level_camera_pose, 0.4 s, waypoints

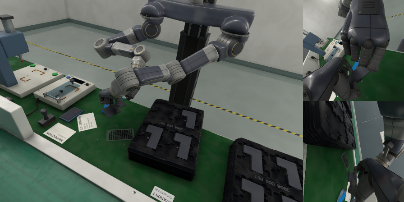R -81 480 653, -53 79 -31, 29 -18 -94, 4, tips 18 33 107, 18 61 108, 6 44 74, -10 40 66, -21 39 59. L -130 504 601, -7 100 -4, 62 1 -78, 19, tips 17 -23 107, 17 -69 108, 6 -45 63, -10 -43 56, -22 -41 51. Camera 563, 5 60 80, 100 -9 0
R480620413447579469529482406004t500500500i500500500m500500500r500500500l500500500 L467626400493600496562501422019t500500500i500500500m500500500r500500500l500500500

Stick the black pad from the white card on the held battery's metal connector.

R480621416452583472505471404004t500501500 L467626400493600496562501422004t500492497i501508497
